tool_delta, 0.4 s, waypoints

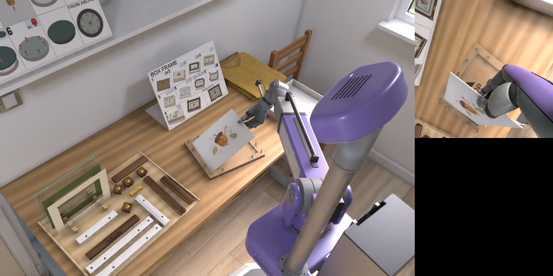R 228 1233 1254, -83 44 -34, 33 88 35, 0, tips 15 43 121, 21 54 121, 4 53 122, -12 52 119, -27 52 106. Base. Camera 1390, 5 73 68, 100 -6 0

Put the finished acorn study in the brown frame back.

R499511504500500500500t501530482i499479490m501491495r500498499 B500500500
